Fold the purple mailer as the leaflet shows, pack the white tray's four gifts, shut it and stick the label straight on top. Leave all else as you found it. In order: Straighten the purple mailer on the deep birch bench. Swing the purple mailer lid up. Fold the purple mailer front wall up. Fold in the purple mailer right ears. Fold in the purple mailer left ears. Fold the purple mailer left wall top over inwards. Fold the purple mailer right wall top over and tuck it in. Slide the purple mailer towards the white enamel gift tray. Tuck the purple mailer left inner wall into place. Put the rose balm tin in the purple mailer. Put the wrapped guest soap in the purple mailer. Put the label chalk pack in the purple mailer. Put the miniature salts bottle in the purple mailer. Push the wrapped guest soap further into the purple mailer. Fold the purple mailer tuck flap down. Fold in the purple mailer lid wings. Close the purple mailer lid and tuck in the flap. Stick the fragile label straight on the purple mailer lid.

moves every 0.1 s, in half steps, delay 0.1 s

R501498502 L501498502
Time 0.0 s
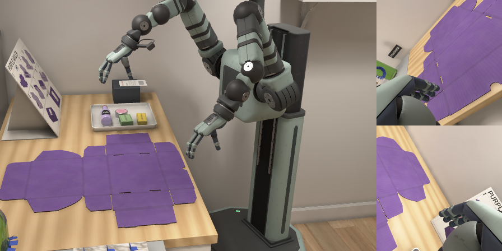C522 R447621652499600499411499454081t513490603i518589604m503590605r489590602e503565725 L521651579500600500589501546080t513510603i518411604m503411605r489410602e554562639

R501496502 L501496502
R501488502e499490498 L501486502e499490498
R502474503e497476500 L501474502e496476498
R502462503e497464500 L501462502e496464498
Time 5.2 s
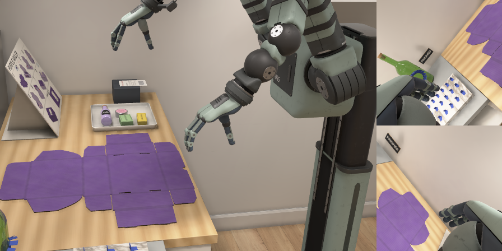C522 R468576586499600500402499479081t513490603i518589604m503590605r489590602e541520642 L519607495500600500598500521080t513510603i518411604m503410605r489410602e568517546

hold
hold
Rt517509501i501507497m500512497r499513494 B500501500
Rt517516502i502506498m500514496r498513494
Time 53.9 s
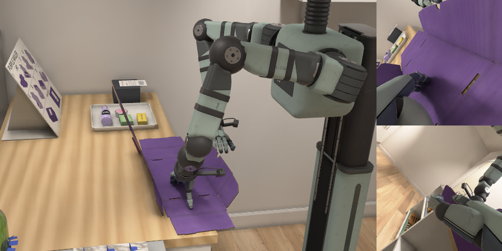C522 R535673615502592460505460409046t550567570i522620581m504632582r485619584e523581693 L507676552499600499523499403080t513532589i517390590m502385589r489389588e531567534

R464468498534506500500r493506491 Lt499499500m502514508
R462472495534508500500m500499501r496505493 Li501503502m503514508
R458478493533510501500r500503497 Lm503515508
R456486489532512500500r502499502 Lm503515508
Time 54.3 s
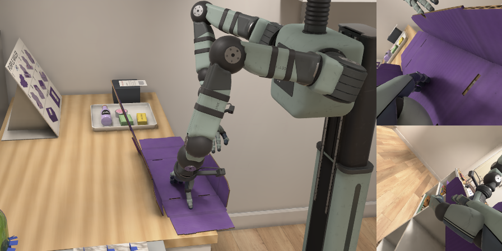C522 R527667616500599486502486401045t550567570i522620581m504629585r483625578e520565685 L507676552499600499523499403080t512531589i517391590m502386589r489389588e531567534

R454496486530512498500r503496505 Lm503516508
R455504488526512499500r501492509 Lt501500500
R464512491517508500500r498490511 Lm503516509
R472518495510504500500r492489511 Lm503517509
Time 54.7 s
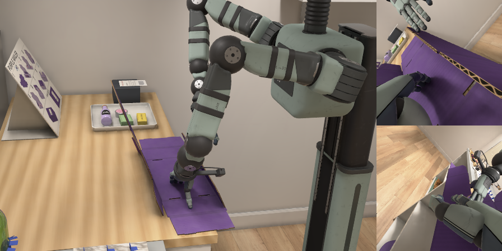C522 R519667614499600503496503400045t550567570i522620581m504629585r490622581e516558673 L507676552499600499523500403080t513531589i518391590m502387589r489389588e531567534

R474520498507504500500r491489510 Li501502501
R477520499506504498500r491492507 Li501501501m504518509
R474522498508504497500r490494505 Lm504519509
R474522498r490496504
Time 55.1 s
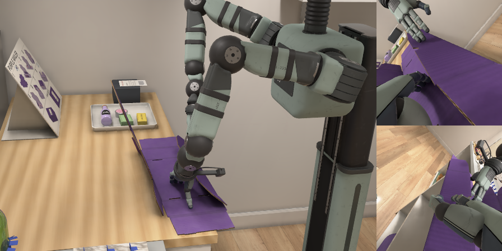C522 R516669614499600504497504400045t550567570i522620581m504629585r491621583e514559671 L507676553499600499523499403080t513531589i518391590m502387590r489389588e531567534

Rr490497503 Lm504519509
R488514496r490497504
Rr490496505 Li501500500m505519509
Rm497499502r490495506 Li500499500
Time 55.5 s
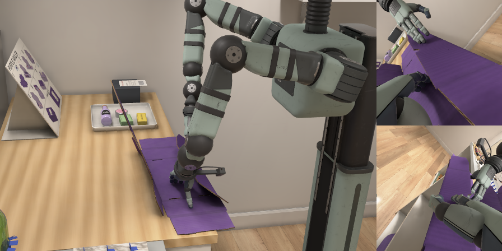C522 R515670614499600503497503400046t550567570i522620581m505630584r495623580e514560671 L507676553499600499523500403080t513531589i518391591m502388590r489389588e531567534

Rm496498503r490495506 Lm505520509
Rm494497504 Li500499500
Rm493496504
Rm491498502 Lm505521509
Rm490501497r490496505 Li500500499
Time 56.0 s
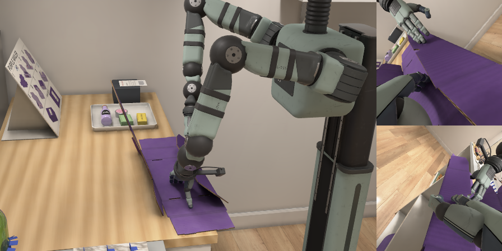C522 R515670614499600503497503400046t550567570i522620581m504630585r494623580e514560671 L507676553498600499523500403080t513531589i518390590m503388590r489389588e531567534

Rm490503495
Rm490503494r490496505
Rr490496504 Lm505522509
Rm492503494
Rm493504494r490495505
Rm495504494r490493508 Lm506522509
Rm497504494
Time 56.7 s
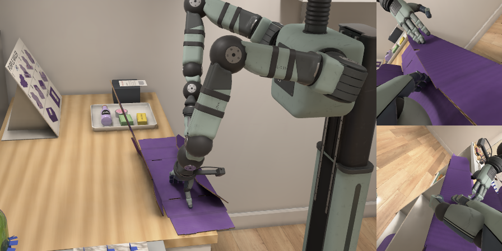C522 R515670614499600504498504400047t550567570i522620581m502633581r493624579e514560670 L507676553498600499524500403080t513531589i518390589m503389590r489389588e531567534

Rm500498502r490495507
Rm501496506r490495507
Rm501496505r490494508
Rr490491509
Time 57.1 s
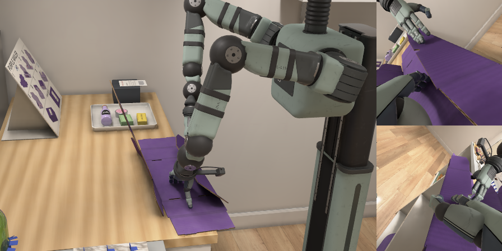C522 R515670614499600504497504400047t550567570i522620581m504632582r493624580e514560670 L507676553498600499524500403080t513531589i518390589m503389590r489389588e531567534

R490510497509506499500m499501499r490496505 Lm506522509
Rm498504494r489499501
Rm497504494r490498502
Rm496504494r489498502
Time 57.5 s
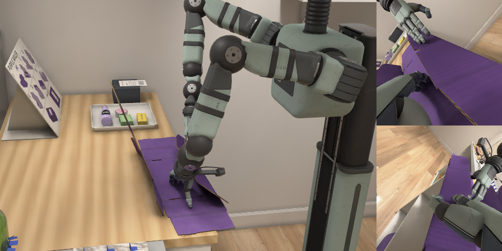C522 R515670614499600504497504400047t550567570i522620581m505632582r494624579e514560670 L507676553498600499524500403080t513531589i518390589m503389590r489389588e531567534

Rm496504494r490496505
Rm497503496r490493508
Rm499498503r490490511
Rm500495507
